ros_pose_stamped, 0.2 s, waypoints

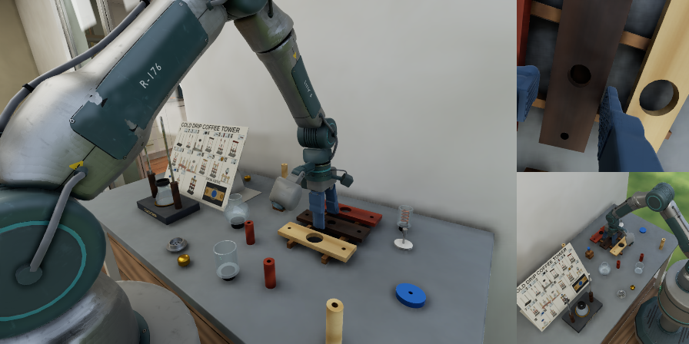R 586 -113 36, -1 -4 -100, -98 19 0, 66. Base. Camera -23 -320 423, 79 51 -34, 52 -85 -7
pose: {position: {x: 0.5864, y: -0.1134, z: 0.0362}, orientation: {x: 0.638, y: -0.770, z: 0.011, w: 0.014}}
gripper: {position: 0.0658}
base: {forward: 0.0000, left: 0.0000, turn_left: 0.000}

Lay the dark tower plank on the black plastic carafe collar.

pose: {position: {x: 0.5874, y: -0.1131, z: 0.0212}, orientation: {x: 0.642, y: -0.767, z: 0.011, w: 0.017}}
base: {forward: 0.0004, left: 0.0007, turn_left: 0.000}
